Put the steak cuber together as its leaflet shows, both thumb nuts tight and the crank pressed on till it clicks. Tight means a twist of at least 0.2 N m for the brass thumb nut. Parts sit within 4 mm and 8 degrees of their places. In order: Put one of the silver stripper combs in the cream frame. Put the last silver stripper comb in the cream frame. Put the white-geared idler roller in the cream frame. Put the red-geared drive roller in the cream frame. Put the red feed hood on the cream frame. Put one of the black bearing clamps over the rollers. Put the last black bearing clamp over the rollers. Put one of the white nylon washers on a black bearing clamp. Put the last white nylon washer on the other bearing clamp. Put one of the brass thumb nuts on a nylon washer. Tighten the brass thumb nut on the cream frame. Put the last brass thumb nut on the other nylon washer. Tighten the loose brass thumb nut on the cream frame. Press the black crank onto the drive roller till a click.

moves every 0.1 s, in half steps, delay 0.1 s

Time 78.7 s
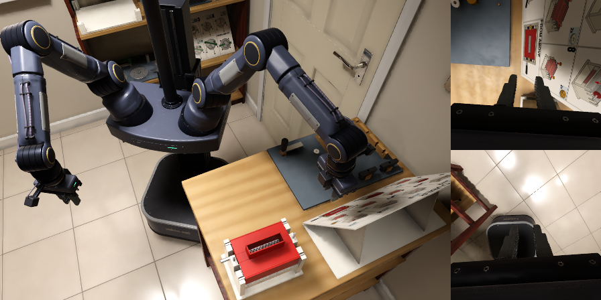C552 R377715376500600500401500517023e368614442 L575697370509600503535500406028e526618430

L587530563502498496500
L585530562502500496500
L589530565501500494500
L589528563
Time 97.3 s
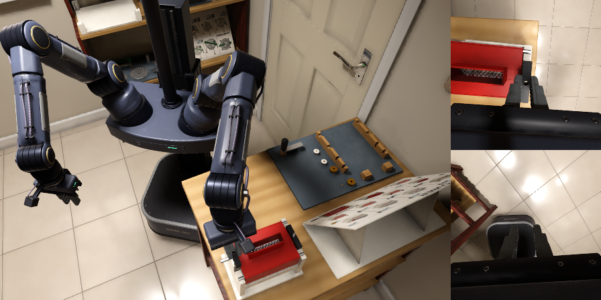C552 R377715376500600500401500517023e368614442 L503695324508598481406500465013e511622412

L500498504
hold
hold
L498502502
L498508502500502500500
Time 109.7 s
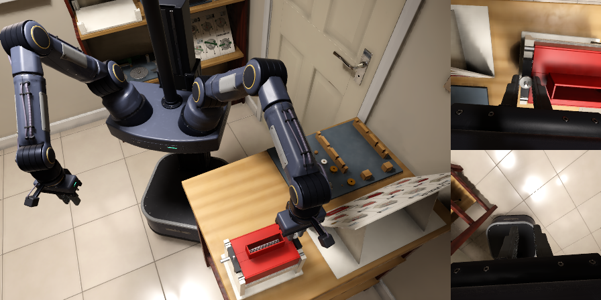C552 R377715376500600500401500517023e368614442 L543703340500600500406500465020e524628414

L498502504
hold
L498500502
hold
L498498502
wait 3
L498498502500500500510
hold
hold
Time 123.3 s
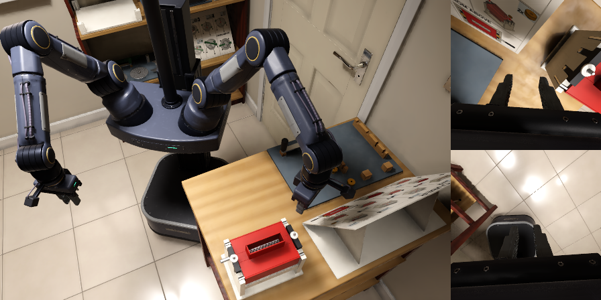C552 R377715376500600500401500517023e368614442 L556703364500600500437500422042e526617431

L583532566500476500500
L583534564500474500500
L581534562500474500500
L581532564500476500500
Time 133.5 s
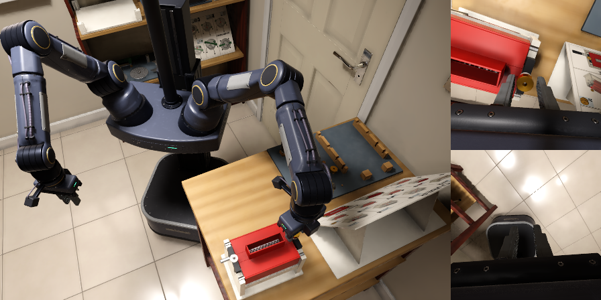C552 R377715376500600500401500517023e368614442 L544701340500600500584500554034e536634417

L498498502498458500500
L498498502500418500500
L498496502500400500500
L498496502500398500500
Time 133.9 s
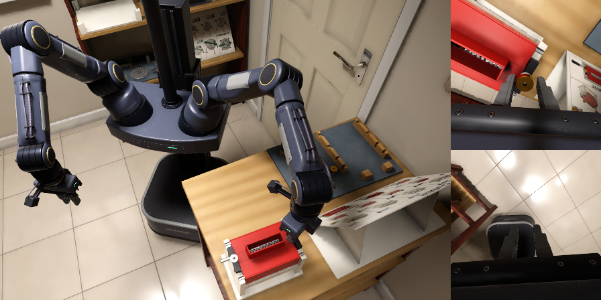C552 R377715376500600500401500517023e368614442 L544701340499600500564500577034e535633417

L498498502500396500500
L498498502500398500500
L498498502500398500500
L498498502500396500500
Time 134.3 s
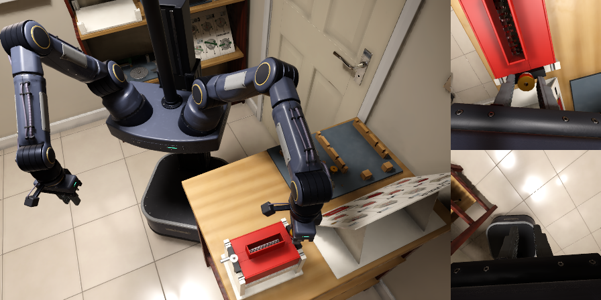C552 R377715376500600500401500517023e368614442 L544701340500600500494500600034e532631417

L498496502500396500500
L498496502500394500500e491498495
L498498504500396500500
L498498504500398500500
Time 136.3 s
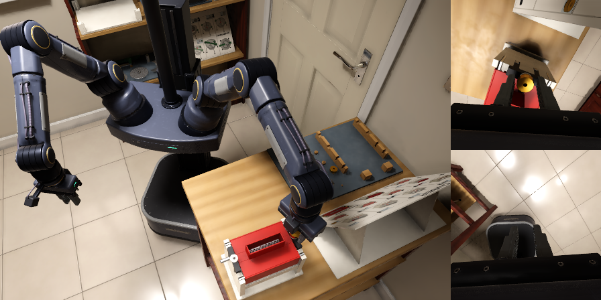C552 R377715376500600500401500517023e368614442 L544701340500600501569501427034e517625412

L498498502500396500500
L498496502500402500500
L498498502500440500500
hold
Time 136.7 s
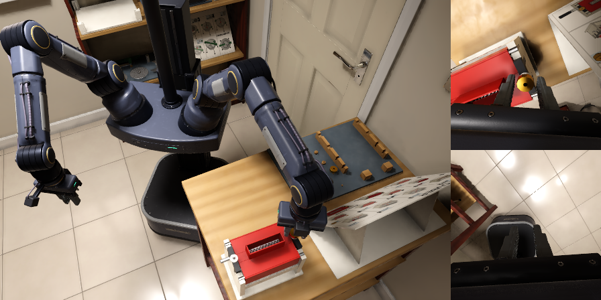C552 R377715376500600500401500517023e368614442 L544701340499600500600501493034e514625410

hold
L498498502500500498466
hold
L498498502500500500500
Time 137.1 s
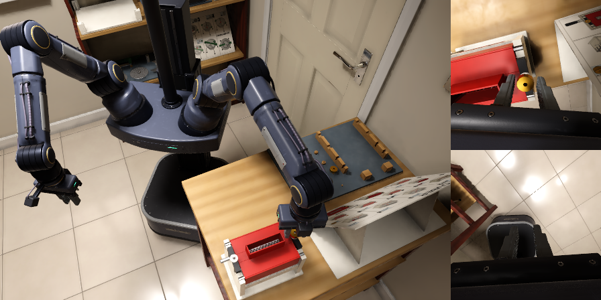C552 R377715376500600500401500517023e368614442 L544701340500600500600500503034e513625410

L500498504
hold
hold
hold
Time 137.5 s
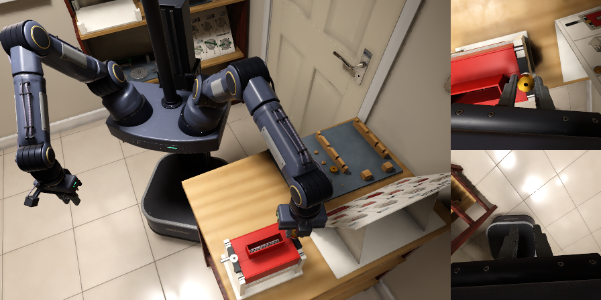C552 R377715376500600500401500517023e368614442 L543701340500600500600500503025e513625410

hold
L500498502500542500500
L500498502500586500500
L500498502500604500500
L500498504500604500500
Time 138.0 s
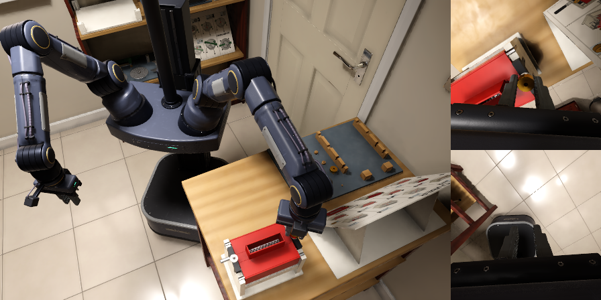C552 R377715376500600500401500517023e368614442 L543701340500600500594500465025e515625411

L500498504498604500500
L500498504498602500500e521504508
L500498502500602500500
L502496502500602498500
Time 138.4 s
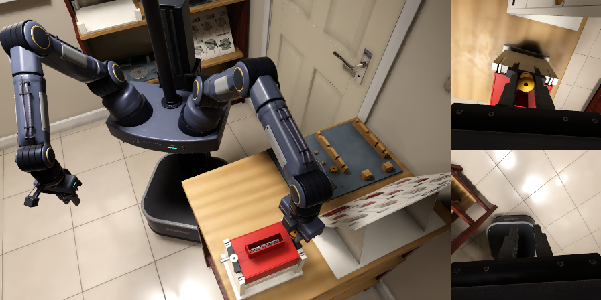C552 R377715376500600500401500517023e368614442 L543701340499600500542500409025e518625412

L502496502500604498500
L502496502500604500500
L502496502498604500500
L502496502498604500500
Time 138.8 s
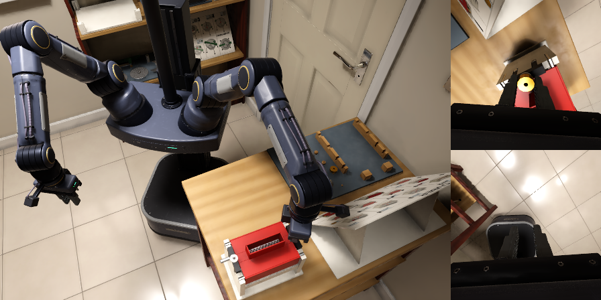C552 R377715376500600500401500517023e368614442 L543701340499600501468500405025e521626413

L502496502498602498500
L502496502498602498500
L502496502498604500500
L502496502500602500500e521510504
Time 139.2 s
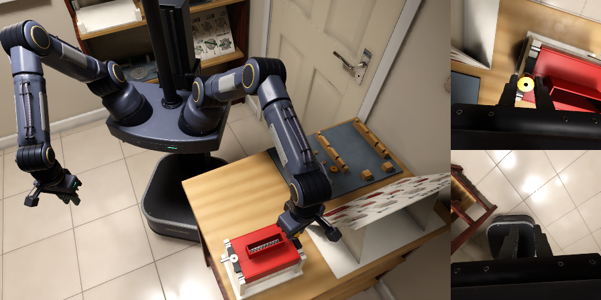C552 R377715376500600500401500517023e368614442 L543701340500600500411500454025e524627414

L500496502500602500500
L500496502498604500500
L500496502498606500500
L500496502498602500500
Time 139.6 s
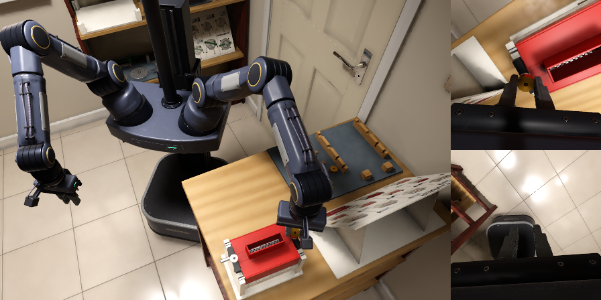C552 R377715376500600500401500517023e368614442 L543701340500600500404500528025e528628416

L500496502498604500500
L500496502500604498500
L500496502500604498500
L500496502498606500500
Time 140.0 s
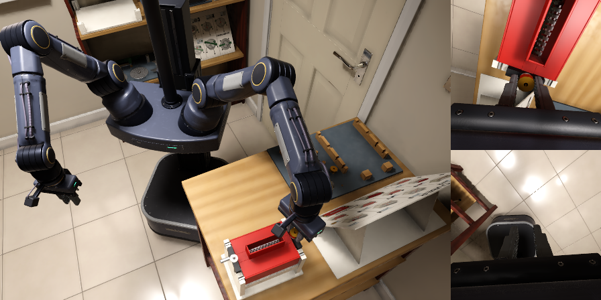C552 R377715376500600500401500517023e368614442 L543701340500600500450500586025e530630416

L500496502498606500500
L500496502498602498500
L500496502498602498500e516514502
L500496502498602500500
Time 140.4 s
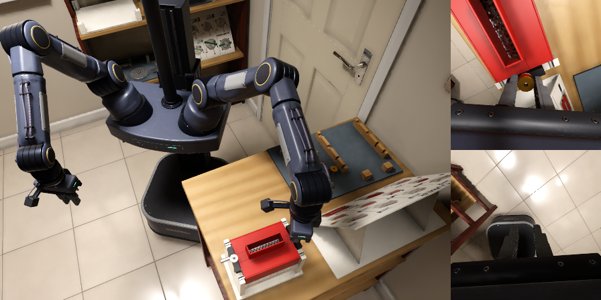C552 R377715376500600500401500517023e368614442 L543701340500600500525500597025e532631417

L500496502500602500500
L500496502498598500510
L500496502498560500509
L500496504500524500500
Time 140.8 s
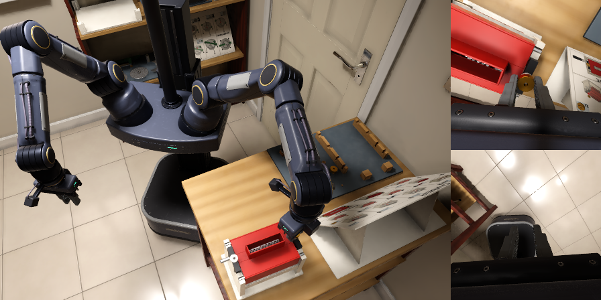C552 R377715376500600500401500517023e368614442 L543701340499600500582500558025e535634418

hold
L496498502500492500500
L496498500500458500500
L498498502500420500500
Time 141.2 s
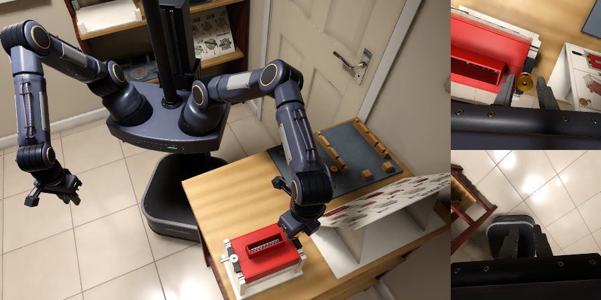C552 R377715376500600500401500517023e368614442 L544701340500600500581500559034e536634418

L498498502500400500500
L498496502500396500500
L498496502500398498500
L498498502500398498500
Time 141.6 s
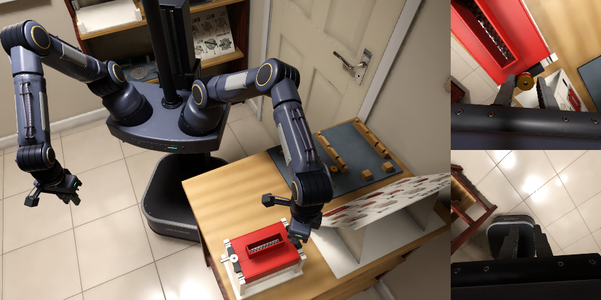C552 R377715376500600500401500517023e368614442 L544701340500600500522500598034e533632417

L498498502500396500500
L498498502500396500500e494498497
L498498502500396500500
L498498502500398500500
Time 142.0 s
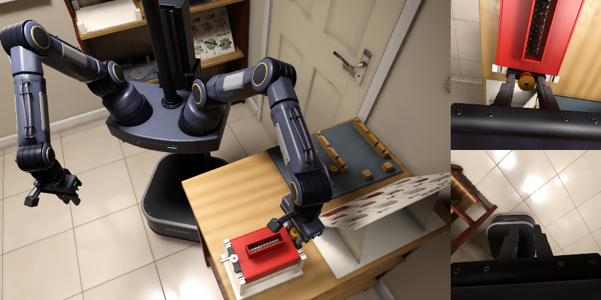C552 R377715376500600500401500517023e368614442 L544701340500600500448500585034e531630416

L498496502500396500500
L498496504500396500500
L498496502500396500500
L498498502500398500500
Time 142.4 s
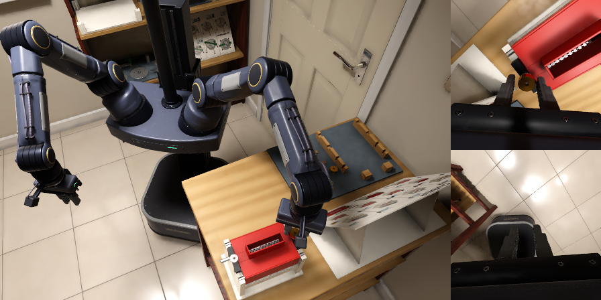C552 R377715376500600500401500517023e368614442 L544701340500600500403500525034e528629416

L498498502500396500500
L498498504500396500500
L498498502500398500500
L498498502500396500500
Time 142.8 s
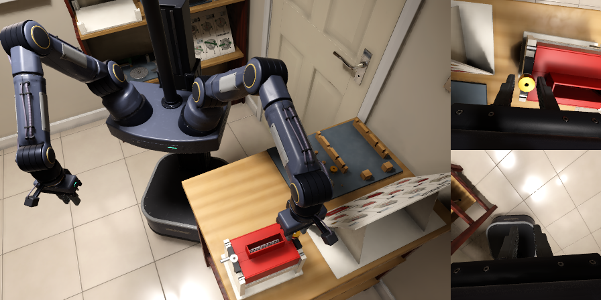C552 R377715376500600500401500517023e368614442 L544701340500600500413500451034e525627415

L498498502500398500500
L498498502500396500500
L498498502500396500500e492498497
L498498502500398500500
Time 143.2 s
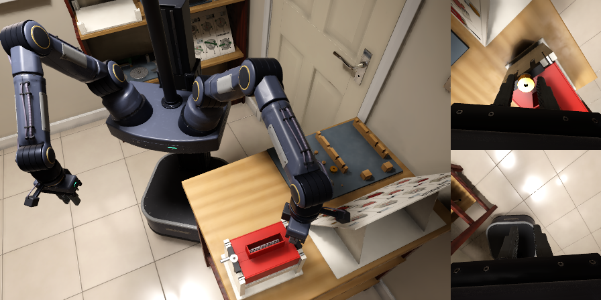C552 R377715376500600500401500517023e368614442 L544701340500600501471500404034e521626413

L500498504500398500500
L498498502500396500500
L498496502500396500500
L498496502500396500500
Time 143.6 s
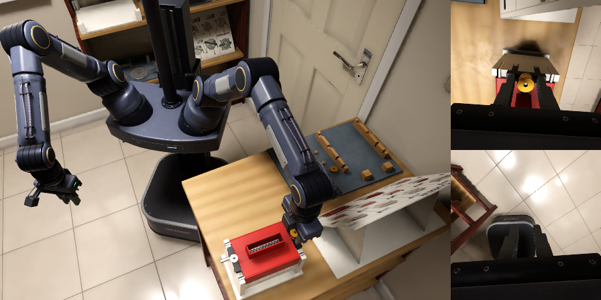C552 R377715376500600500401500517023e368614441 L544701340499600501546501411034e519626412

L500498502500398500500
L498498502500398500500
L498498502500396498500
L498498502500402498500
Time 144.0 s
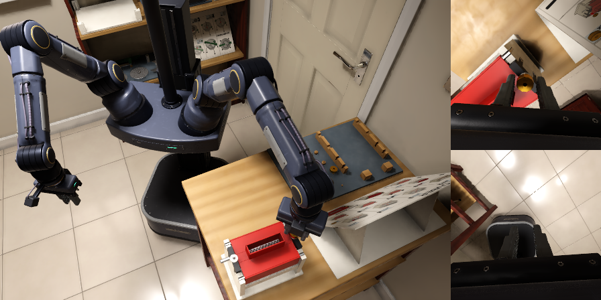C552 R377715376500600500401500517023e368614442 L544701340499600500594501467034e516625411

L498498502500440500500
L498498502500476500500
hold
L500498504500500500466
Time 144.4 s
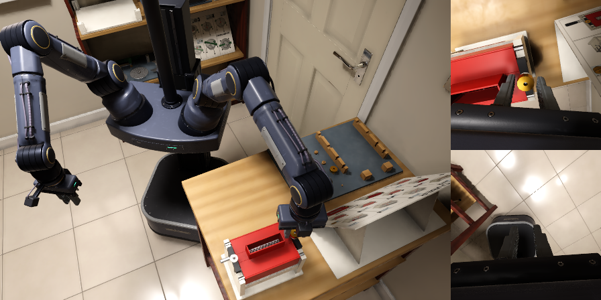C552 R377715376500600500401500517023e368614442 L543701340500600500600500504034e513625410

L500498504
hold
hold
hold
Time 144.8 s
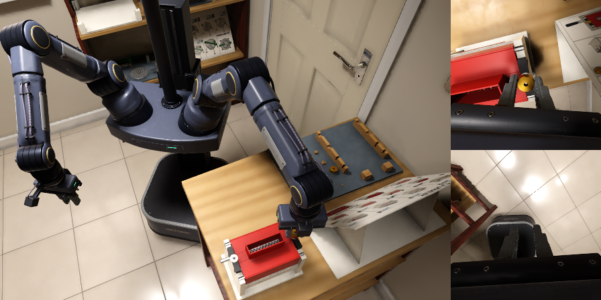C552 R377715376500600500401500517023e368614442 L543701340499600500600501504026e513625410

hold
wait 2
L500498502498544498500
L500498502498586498500e519504506
L500498502500602500500
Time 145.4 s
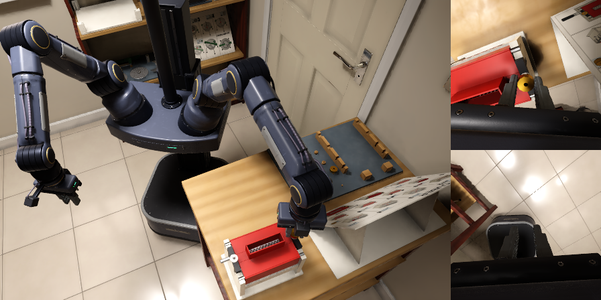C552 R377715376500600500401500517023e368614442 L543701340500600500598500483025e514625411

L500498502500604500500
L500498502500604500500
L500496502500602500500
L500496502500604500500
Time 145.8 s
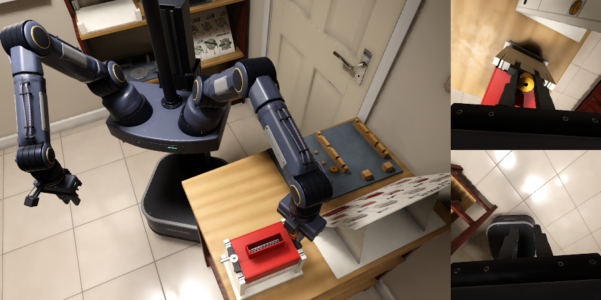C552 R377715376500600500401500517023e368614442 L543701340500600500559501419025e518625412

L500496502498602500500
L500496502498604500500
L500496502500604500500
L500496502500604500500
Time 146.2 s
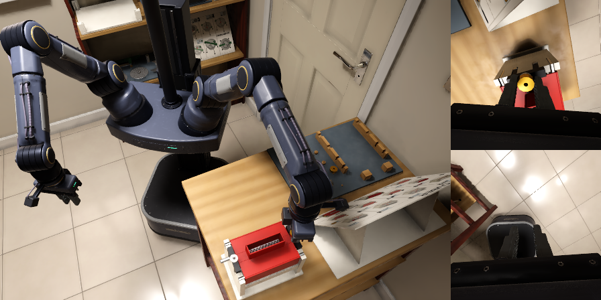C552 R377715376500600500401500517023e368614442 L543701340500600501487500401025e520626413

L500496502498604500500
L500496502498604500500
L500496502498604500500e521508506
L500496502498602500500
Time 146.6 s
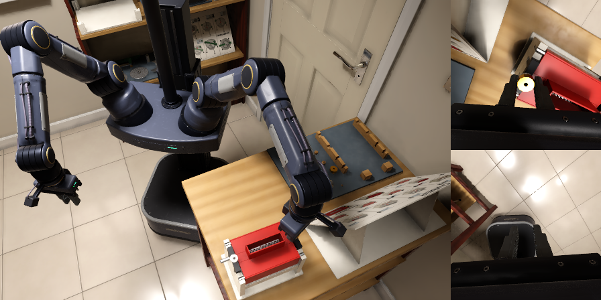C552 R377715376500600500401500517023e368614442 L543701340500600501422500438025e523627414

L500496502498604500500
L500496502498604500500
L500496502498604500500
L500496502498604500500
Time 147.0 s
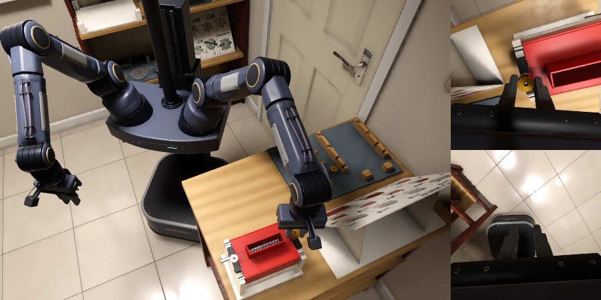C552 R377715376500600500401500517023e368614442 L543701340500600500400500510025e527628415

L500496502500602498500
L500496502500604498500
L500496502498604500500
L500496502498602500500
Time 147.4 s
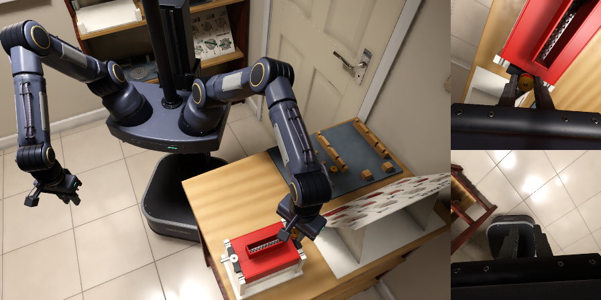C552 R377715376500600500401500517023e368614442 L543701340500600500435500576025e529630416

L500496502498602500500
L500496502498604498500e516510502
L500496502498602498500
L500496502498604498500
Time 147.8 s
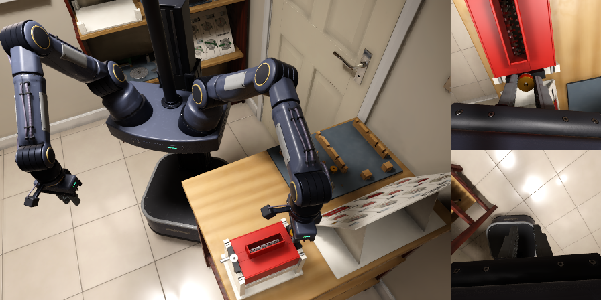C552 R377715376500600500401500517023e368614442 L543701340500600500506500600025e532631417

L500496502498602500500
L500496502498606500500
L500496502498596500510
L500496502498560500509
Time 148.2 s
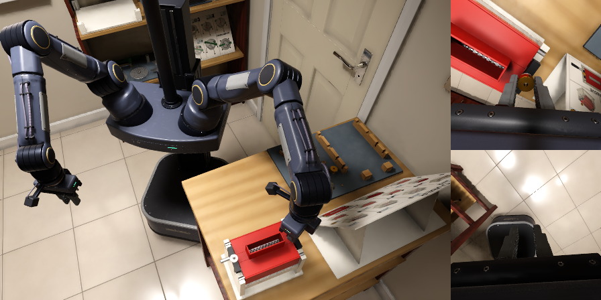C552 R377715376500600500401500517023e368614442 L543701340500600500573500568025e535633417

hold
hold
hold
L498498502500500500500
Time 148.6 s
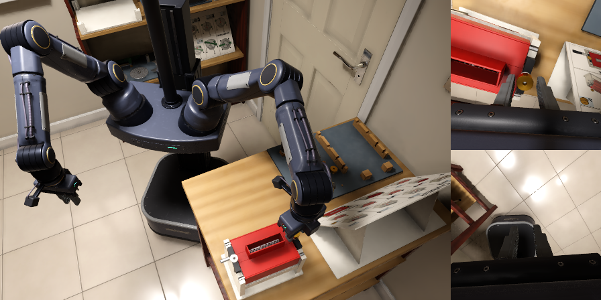C552 R377715376500600500401500517023e368614442 L544701340500600500584500554034e535634418

L498498502500494500500
L498498502500458500500
L498498502500418500500
L496496502500398500500e492496497
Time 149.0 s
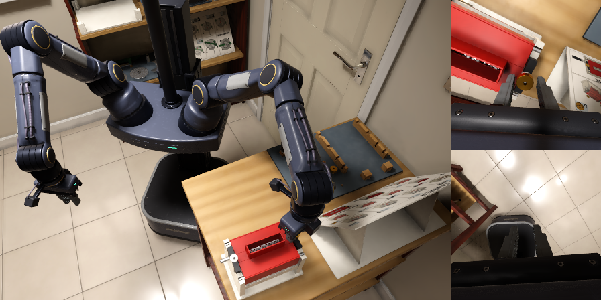C552 R377715376500600500401500517023e368614442 L544701340500600500571500570034e535633417

L496496502500398500500
L498498504500396500500
L498498502500394500500
L498498502500396500500
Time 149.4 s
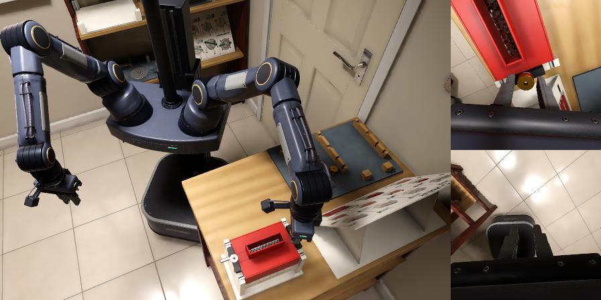C552 R377715376500600500401500517023e368614442 L544701340500600500503500600034e533632417

L498498502500398500500
L498498502500398500500
L498496502500398500500
L498496502500398500500
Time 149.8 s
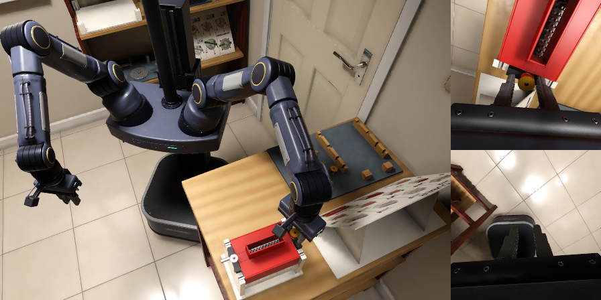C552 R377715376500600500401500517023e368614442 L544701340500600500432500574034e530630416

L498498504500398500500
L498498504500396500500
L498498502500396500500e493500493
L500498502500398502500
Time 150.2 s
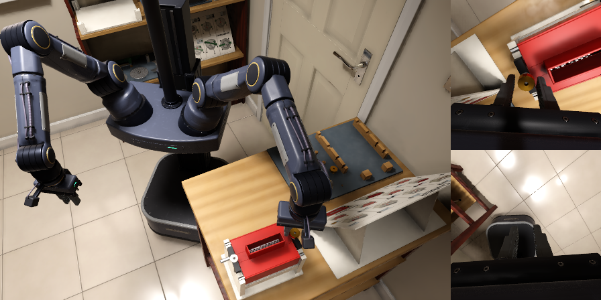C552 R377715376500600500401500517023e368614442 L544701340500600500400500507034e526628416

L500498502500396502500
L498498502500396500500
L498498502500396500500
L498496502500396500500
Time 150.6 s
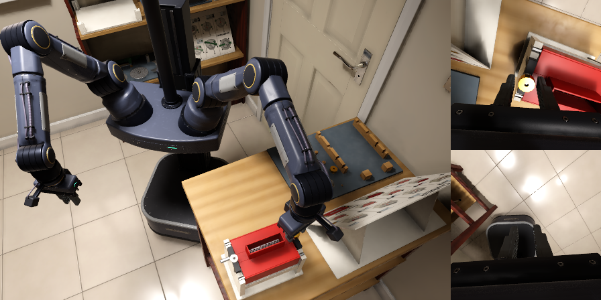C552 R377715376500600500401500517023e368614442 L544701340500600500423500436034e524627415

L498496502500394500500
L498498502500396500500
L498498502500398500500
L498498502500396500500
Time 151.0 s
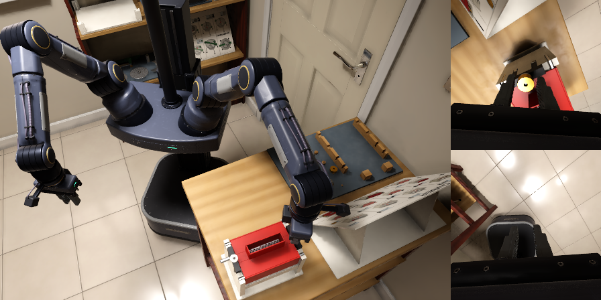C552 R377715376500600500401500517023e368614442 L544701340500600500490500401034e521626413

L498498502500396500500
L498498504500396500500
L498498502500396500500
L498496502500396500500e491500495
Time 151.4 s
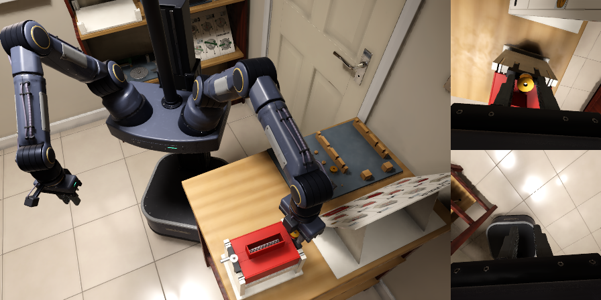C552 R377715376500600500401500517023e368614442 L544701340500600501562501421034e518625412

L500498502500398500500
L500498502500396500500
L498498502500404500500
L498496502500440498500
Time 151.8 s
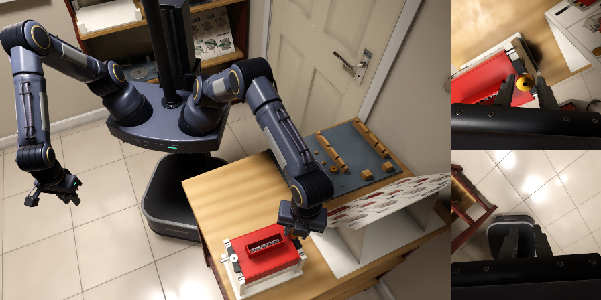C552 R377715376500600500401500517023e368614442 L544701340499600500599501486034e515625411

hold
L498498502500496500500
L498500504500500500466
hold
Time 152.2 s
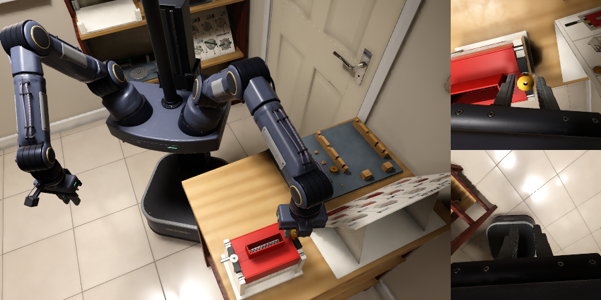C552 R377715376500600500401500517023e368614442 L544701340500600500600500504034e514625410

hold
hold
hold
hold
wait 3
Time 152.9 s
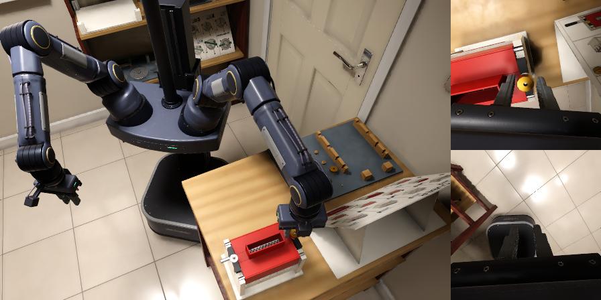C552 R377715376500600500401500517023e368614442 L544701340500600500600500503030e514625411

L500496502
hold
hold
L500496502498540500500
L500496502498580500500
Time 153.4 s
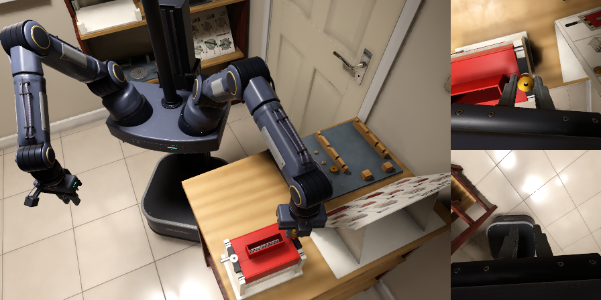C552 R377715376500600500401500517023e368614442 L543701340500600500600500501025e514625410

L500496502500596500500
L500496502500596500500
L500496502500596500500
L500496502500596500500
